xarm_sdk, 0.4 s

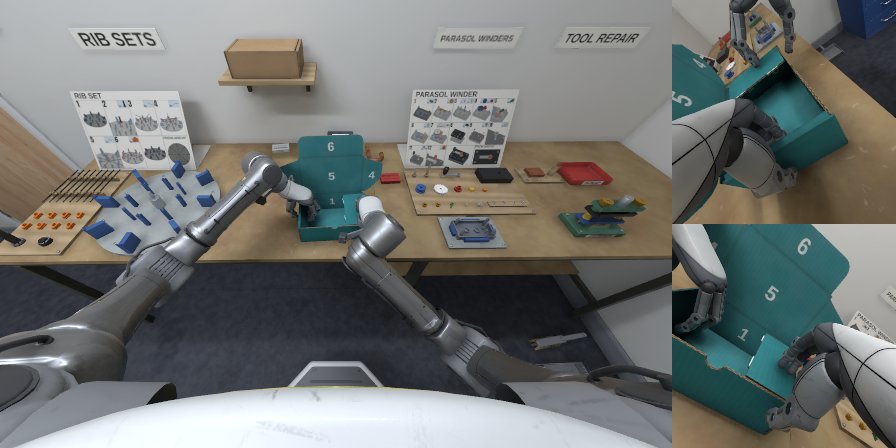R 578 -81 76, 33 1 -95, 94 2 33, 56, tips 13 14 134, 25 87 136, 7 86 135, -11 88 131. L 628 116 27, 0 6 -100, -11 99 6, 24, tips 16 -35 133, 24 -73 135, 6 -77 135, -11 -76 131. Base. Head 0 52. Camera 129 0 623, 62 0 -78, 0 -100 0
right.set_servo_cartesian([577.7, -80.5, 76.1, 160.9, 0.0, 91.5])
right.set_gripper_position(459)
right.move_thumb(12.6, 14.2, 134.4)
right.move_index(25.1, 87.1, 135.8)
right.move_middle(6.7, 85.8, 135.2)
right.move_ring(-11.2, 87.6, 131.4)
left.set_servo_cartesian([628.3, 116.2, 26.7, 176.8, 0.2, -173.6])
left.set_gripper_position(193)
left.move_thumb(16.2, -35.4, 132.6)
left.move_index(24.3, -73.4, 134.5)
left.move_middle(6.5, -77.0, 134.7)
left.move_ring(-10.9, -75.5, 131.4)
base.move(0.0, 0.0, 0.0)
head.move(0.0, 51.6)

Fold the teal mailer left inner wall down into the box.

right.set_servo_cartesian([577.4, -80.7, 68.5, 162.3, 0.0, 91.5])
right.set_gripper_position(433)
right.move_thumb(12.3, 14.4, 134.4)
right.move_index(25.1, 87.2, 135.7)
right.move_middle(6.8, 80.3, 135.7)
right.move_ring(-11.1, 87.8, 131.4)
left.set_servo_cartesian([628.1, 118.0, 25.1, 181.2, -0.1, -173.6])
left.set_gripper_position(18)
left.move_thumb(16.4, -45.1, 130.3)
left.move_index(24.0, -66.1, 133.5)
left.move_middle(6.5, -73.0, 134.1)
left.move_ring(-10.9, -72.3, 130.4)
base.move(0.0, 0.1, 0.0)
